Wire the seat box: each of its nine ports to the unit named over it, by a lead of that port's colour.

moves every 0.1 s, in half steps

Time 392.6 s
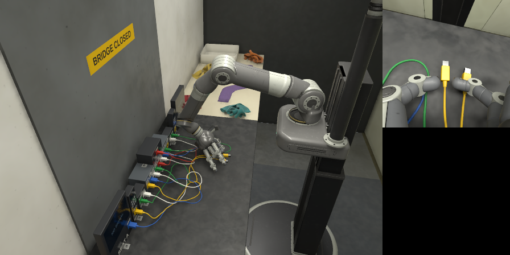C535 R531758549571568480484487402019t500477658i530622659m500520660r470625656e527628533

Rt500505500m500496501
Rt500505500m500495500
Rt500504500m500495500
Rt500504500m500495500
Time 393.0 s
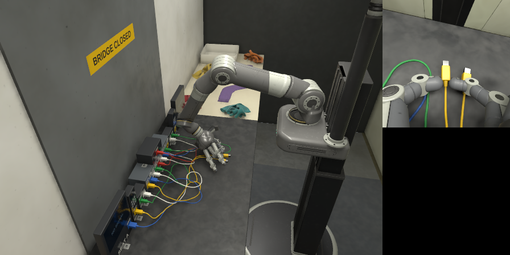C535 R531758549571568480484487402010t500482658i530624657m500515660r470625656e527628533

Rm500496501
Rt500506497i500497503m500490495r500497503
Rt500513492i500493506m500478487r500493506
Rt500519487i500493506m500470478r500493506
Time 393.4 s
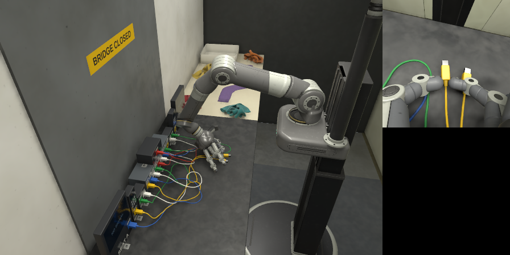C535 R531758549571568480484488402009t500483658i530621661m500514661r470621660e527628533

Ri500492506r500492506
Rt500519487i500492506r500492506
Ri500492506r500492506
Ri500492505r500492506
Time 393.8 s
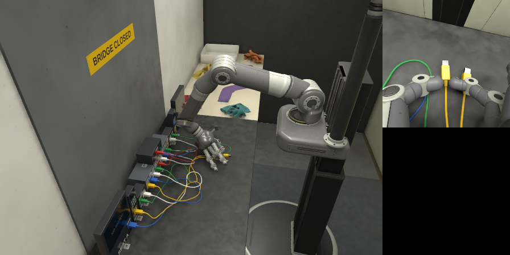C535 R531758549571568479484487402008t500483659i530612667m500514661r470618663e527628533

Ri500492505
Ri500492505r500492506
Ri500492505
Ri500492504
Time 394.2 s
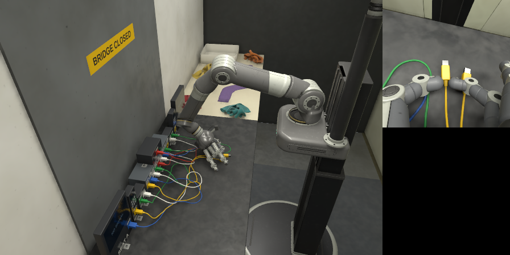C535 R531758549570568479484487402008t500483659i530602673m500514661r470617664e527628533

hold
hold
R500500500500500500500i500496501r500492506
hold
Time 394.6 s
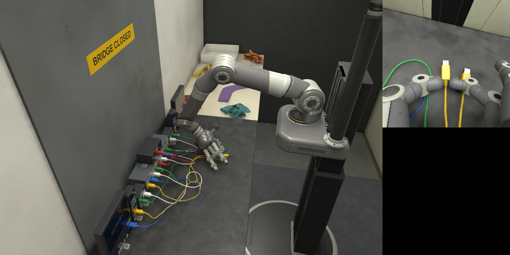C535 R531758549570568478484486402008t500483659i530596676m500514660r470614666e527628534

Rt500520487m500469479r500492505
hold
Rr500494504
Rt500517489i500505498m500474482r500498501
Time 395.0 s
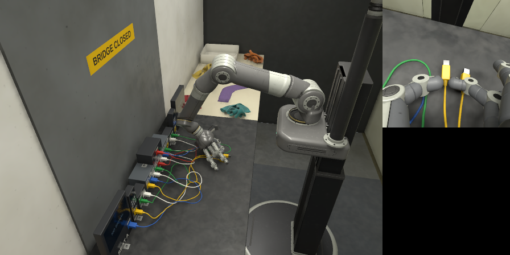C535 R531758549570568478484486402008t500483659i530594676m500514661r470612667e527628534

R504506502504500499500t500508494i500514493m500487491r500504497
Rt500499498i500522487m500500498r500509493
R503506500t500497499i500518489m500504499r500509492
Ri500515490r500510492
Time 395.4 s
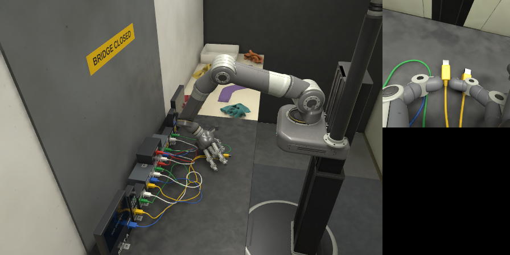C535 R531758549570568479483487402009t500482657i530613666m500515660r470620661e527628534

Rt500497500i500510493m500505500r500507494
Rt500497500i500508494m500504501
Rm500504501r500499500
hold
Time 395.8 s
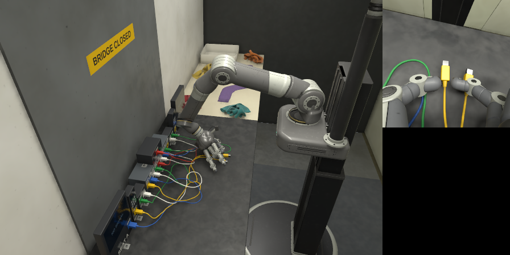C535 R531759549570568479483487402016t500479657i530624658m500518659r470626656e527628533

Rt500499501m500502501r500499501
Rm500501501
R501502499m500500501
hold
Rt500500501
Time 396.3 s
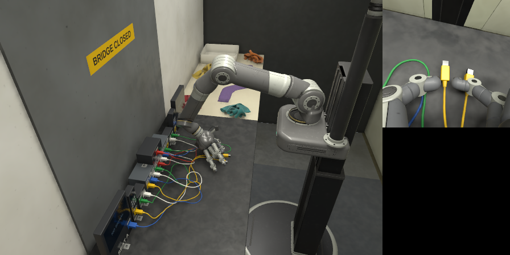C535 R531758549570568480484488402016t500479658i530624657m500519660r470625657e527628533

Rm500500501
Rm500499501
Rt500501500
hold
Rt500501500
Rt500501500
Rt500502500m500498500
Rt500505500m500494500
R501504499
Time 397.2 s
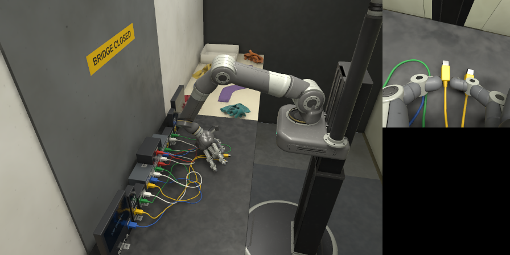C535 R531759549570568480484488402011t500481658i530624657m500515661r470625657e527628533

Rt500505500m500494500
Rt500503498m500494497r500499501
Rt500504497i500498501m500493496r500498502
Ri500498502r500497503
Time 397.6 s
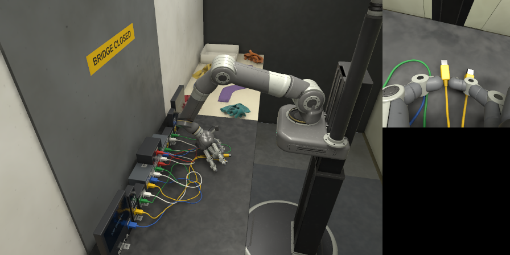C535 R531759549570568480483488402009t500482658i530622660m500514660r470624658e527628533

Ri500498502
Rm500493497r500497502
Rt500505497i500499500m500492496r500497502
hold
Rt500506497i500499501m500491495r500493505
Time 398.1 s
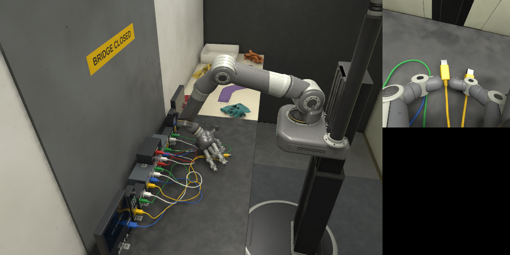C535 R531759549570568479483487402009t500482658i530619662m500514660r470621659e527628533

Ri500495504m500490495r500494505
hold
Rt500508496i500497502m500489494r500494504
Ri500498501m500488494r500493505
Ri500497502m500487493r500493506
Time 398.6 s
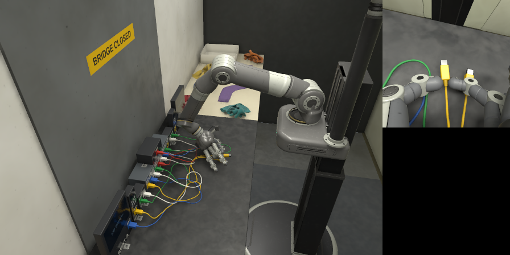C535 R531759549570568479483487402009t500482658i530615665m500514660r470619661e527628533

Rt500509495m500486492r500495504
R504494502i500497502r500493505
R507478502503500497500t500510495m500485492r500496503
R508454506511506497500t500510494i500498501m500484491r500494504
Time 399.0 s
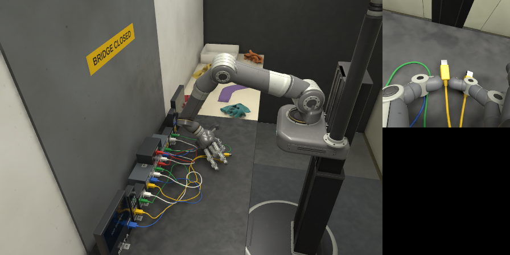C535 R532757549570568479483487402009t500482658i530612667m500514660r470615665e527626533

R508432506521516499500t500511494i500497502m500483490r500495503
R506420506533528499500i500495503r500493504e531432460
R501418507542536498500t500512493i500493504m500482489r500492505e535434447
R496428507547540500500m500481489e535442447
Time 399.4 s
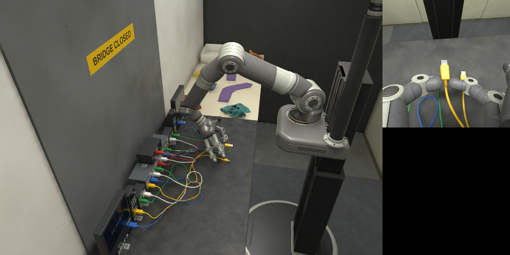C535 R533740551566573482464511407009t500482658i530607670m500514661r470608669e534611525

R491442505547544503500m500480488e532454450
R486458505545546504500t500513492i500500501r500499501
R482472504544544505500i500501500m500479487r500501500
R479480504542546510500m500478486
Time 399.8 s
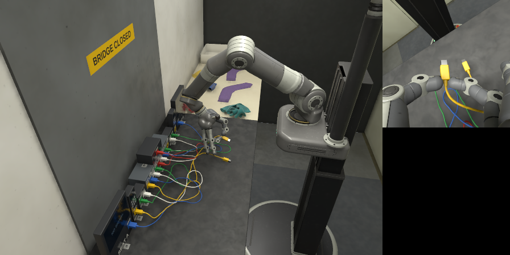C535 R530730552558581488434537434008t500482658i530605671m500514661r470605672e541603515

R476486504541548514500t500514492
R476490504539548515500e518494450
R473492504536548515500t500516490i500499500m500476484r500500499e516498447
R469496502533550518500e516500449
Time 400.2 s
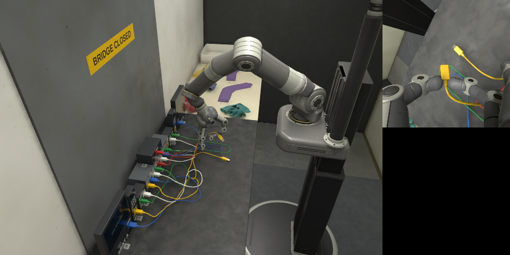C535 R524728553545589494413542476008t500482659i530604672m500514661r470605672e545601504

R467498503533550521500t500517490i500499501m500474483r500499500
R470500503530550523500i500499501r500498501
R467502503528552526500t500518489i500498501m500473482
R467504503526552528500
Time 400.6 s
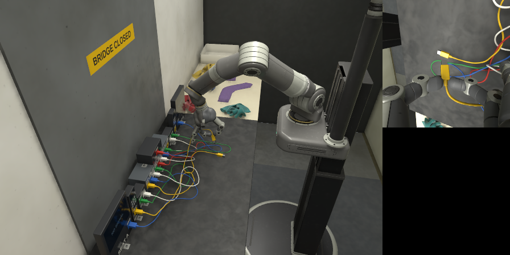C535 R517728553530596501406529516008t500483659i530604672m500514661r470603672e549602494

R465506503525552529500t500519488i500498501m500471480r500498501e517516445
R463508502520552533500e516520447
R463512502516552534500t500519487i500498501m500470479r500498501
R463512505515550536500t500520487i500498501m500469478
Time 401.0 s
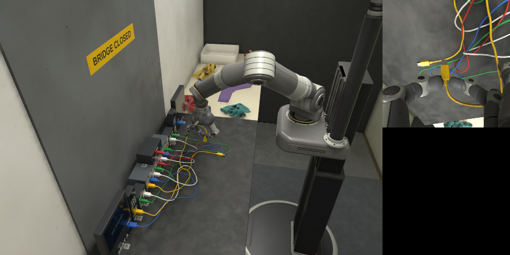C535 R507730554506599510420499560008t500483659i530601673m500514661r470600674e552606482

R463514505513550537500
R463516502507550540500t500521486i500498501m500468477r500499501
R462518503506548541500t500521485i500498501m500467476r500498501e509526466
R460520505503544541500e507530466
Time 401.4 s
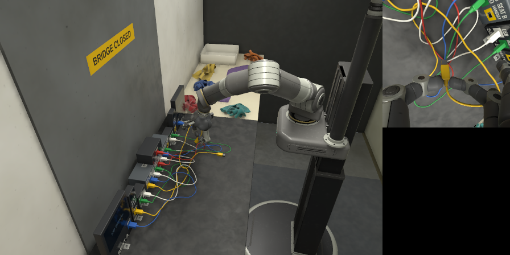C535 R498733555483597519453475585008t500483659i530599674m500514662r470598675e555611474

R463520502502540540500t500522484i500497501m500466474r500499501
R467520503498536538500
R470520503496534537500t500523484i500497501m500465473r500499500
R470522503496532537500
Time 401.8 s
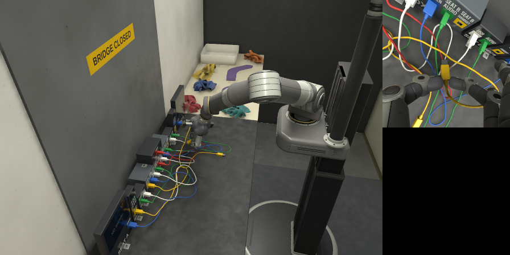C535 R491737556465590525484468593008t500483659i530596675m500514662r470596676e555617469

R466522502495530538500
R465524503492528541500
R463528505490528542500
R474522505493520531500
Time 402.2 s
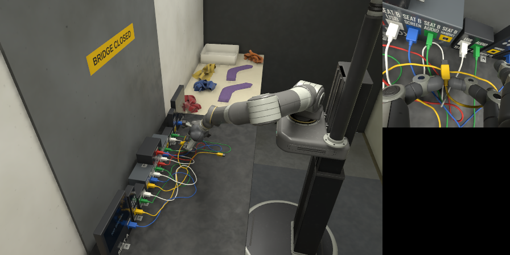C535 R482741557447579531516473595008t500483659i530595676m500514662r470594676e554636460

R490512501497508514500
Ri500499501m500465474r500500501
Rt500520487i500497502m500470479r500497501
Rt500517489i500492503m500474483r500493503
